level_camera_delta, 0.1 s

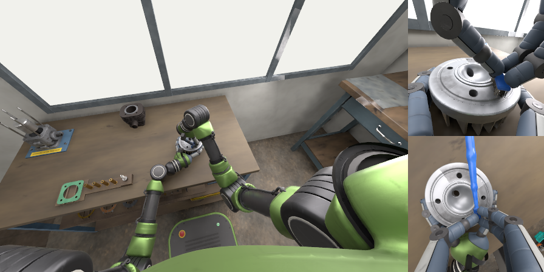R -61 634 395, 14 99 1, 94 -13 -31, 0, tips 0 -4 141, 12 11 146, -12 11 146. L -73 683 425, 30 17 94, 95 0 -30, 126, tips 0 71 145, 12 -72 146, -12 -73 146. Base. Camera 710, 0 82 57, 100 0 0

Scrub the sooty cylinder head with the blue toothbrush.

R528502522502499508500t500521487i500480489m500480490 L500500500500500500486t500465505i500535505m500532506 B500500500
